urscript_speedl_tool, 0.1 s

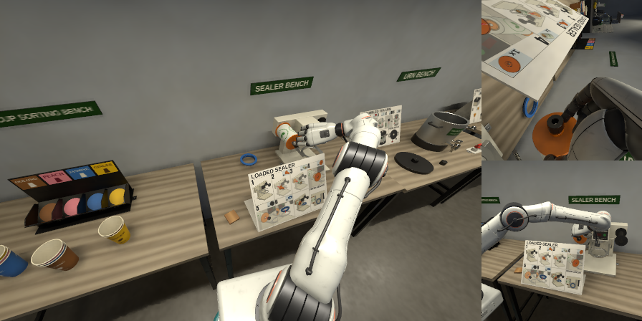R 341 570 784, -25 63 73, -94 1 -33, 40, tips 21 26 176, 21 114 179, 9 62 105, -14 57 94, -30 55 84. Base. Camera 829, 0 67 74, 100 0 0

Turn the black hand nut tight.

speedl(in_tool([-0.026, -0.058, -0.018, 0.00, 0.00, 0.00]), a=5)
rq_move(208)
set_thumb([0.000, 0.000, 0.000])
set_index([-0.001, -0.016, -0.002])
set_middle([0.000, 0.000, 0.000])
set_ring([0.000, 0.000, 0.000])
set_little([0.000, 0.000, 0.000])
set_base([0.000, 0.000, 0.00])
